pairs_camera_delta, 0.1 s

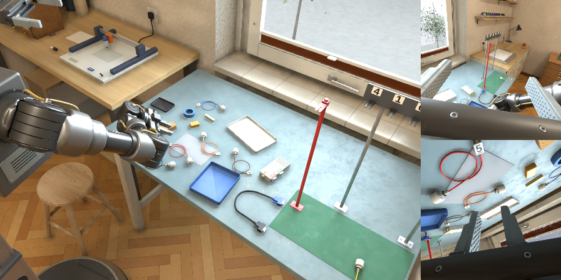R -177 -45 1490, 70 28 66, -21 -79 57, 30. L -459 -359 981, 98 17 -9, -19 74 -65, 110. Camera 1105, 0 -73 -68

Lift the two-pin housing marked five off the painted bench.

R: position x=-33 y=+23 z=+30 rotation rx=-6.3 ry=+1.5 rz=+0.6 | L: position x=+0 y=+0 z=+0
